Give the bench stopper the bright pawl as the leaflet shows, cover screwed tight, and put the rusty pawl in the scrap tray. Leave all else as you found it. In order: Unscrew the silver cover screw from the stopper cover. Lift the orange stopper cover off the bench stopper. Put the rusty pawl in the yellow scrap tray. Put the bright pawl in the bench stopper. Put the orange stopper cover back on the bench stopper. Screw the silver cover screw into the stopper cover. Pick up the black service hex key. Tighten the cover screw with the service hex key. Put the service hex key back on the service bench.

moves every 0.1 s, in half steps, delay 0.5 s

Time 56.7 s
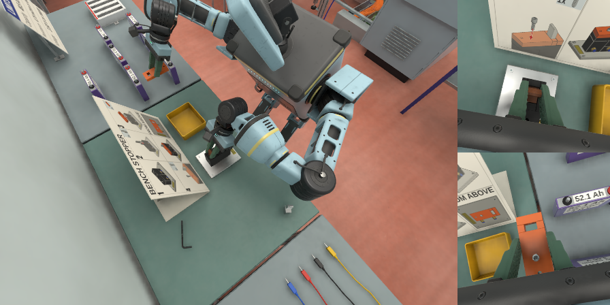C564 R423656412462589474443500582039e432633498 L479680335460587472441500581018e556643297

L493474510500504500500
L487478522501510498500
L476474537501516498500
L467482555501524498500
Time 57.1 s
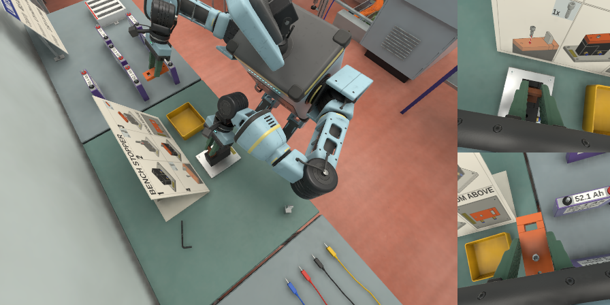C564 R423656412462589474443500582039e432633498 L479673335460587472441500581018e556638298

L459490569501530498500
L454500576501532498500
L453510577500532500500
L455516578500532500500
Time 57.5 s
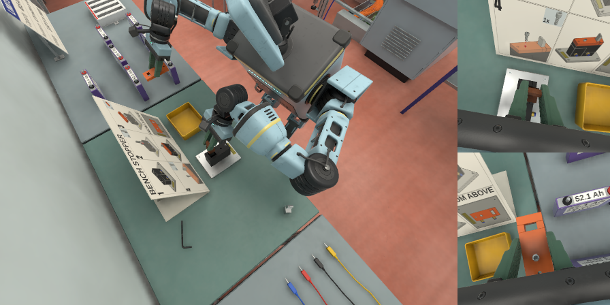C564 R423656412462589474443500582039e432634498 L476666340460588475447500585018e552635301

L455518578502532501500
L453518577500532503500
L454518576500532503500e459508542
L459516569500528503500
